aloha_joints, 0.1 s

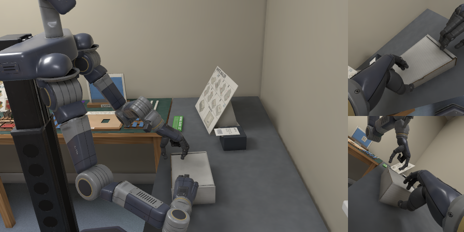R joints 50 29 -18 50 86 -108 -106, 448 -264 77, 19 68 -70, 19 68 71, 47, tips 15 12 124, 24 82 125, 6 67 122, -10 41 66, -21 39 59. L joints -13 33 -52 93 -6 -94 58, 428 -94 124, 0 0 -100, -100 8 0, 52, tips 15 -14 125, 23 -80 125, 6 -82 126, -10 -40 65, -22 -40 58. Torso joints 600. Base. Camera 370 -1127 749, 6 91 -40, 100 -9 -5
[-0.227, 0.578, -0.899, 1.620, -0.105, -1.649, 1.016, 0.54, 0.015, -0.014, 0.125, 0.023, -0.080, 0.125, 0.006, -0.082, 0.126, -0.010, -0.040, 0.065, -0.022, -0.040, 0.058, 0.876, 0.499, -0.311, 0.878, 1.505, -1.886, -1.847, 0.49, 0.015, 0.012, 0.124, 0.024, 0.082, 0.125, 0.006, 0.067, 0.122, -0.010, 0.041, 0.066, -0.021, 0.039, 0.059, 0.600, 0.000, 0.000, 0.000]

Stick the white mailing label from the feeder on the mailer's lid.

[-0.048, 0.505, -0.971, 1.752, -0.207, -1.577, 0.931, 0.47, 0.015, -0.019, 0.124, 0.023, -0.077, 0.125, 0.006, -0.079, 0.125, -0.010, -0.040, 0.065, -0.022, -0.039, 0.060, 0.880, 0.490, -0.311, 1.016, 1.494, -1.887, -1.727, 0.52, 0.015, 0.012, 0.124, 0.024, 0.082, 0.125, 0.006, 0.075, 0.125, -0.010, 0.041, 0.067, -0.021, 0.039, 0.059, 0.600, 0.000, 0.000, 0.000]
